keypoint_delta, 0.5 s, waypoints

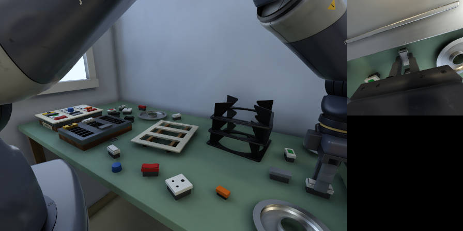R 328 254 298, 0 100 0, -54 0 -84, 21. Base. Camera 1085, 0 32 95, 100 -1 0

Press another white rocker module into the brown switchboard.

R495459503494499494505499507 B500500500
